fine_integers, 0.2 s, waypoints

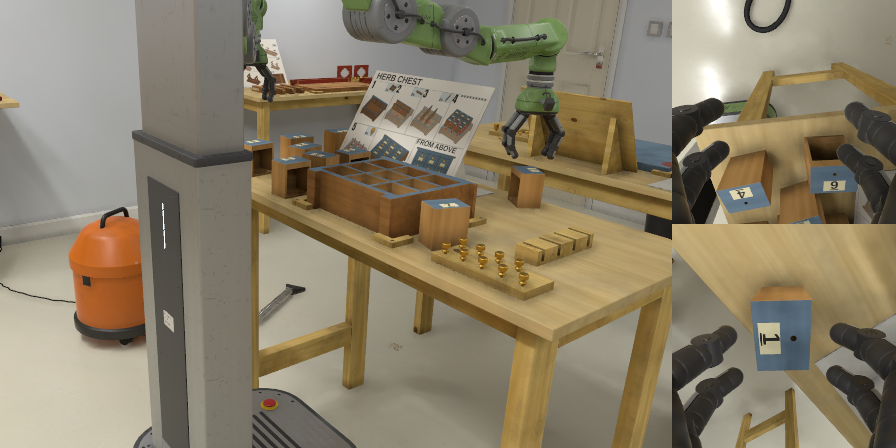R 637 -223 128, 0 0 -100, -82 58 0, 67, tips 18 -42 147, 18 42 146, -18 42 146, -18 -41 146. L 322 513 176, 0 0 -100, 99 -14 0, 87, tips 18 52 146, 18 -52 147, -18 -52 147, -18 52 147. Base. Camera -639 -1093 435, 59 74 -32, 79 -62 4
63665,-22326,12841,-14399,27869,14,6712,1834,-4155,14654,1842,4156,14648,-1842,4159,14616,-1842,-4140,14621,32222,51334,17599,23683,20584,14,8744,1842,5165,14649,1842,-5180,14681,-1842,-5180,14681,-1842,5183,14679,0,0,0

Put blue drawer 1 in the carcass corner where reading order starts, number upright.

63955,-22190,9397,-14457,27849,24,6764,1834,-4187,14650,1842,4185,14650,-1842,4192,14618,-1842,-4171,14623,32473,51338,17501,23705,20590,-16,8696,1842,5180,14647,1842,-5111,14604,-1842,-5111,14604,-1842,5114,14603,1,-3,0
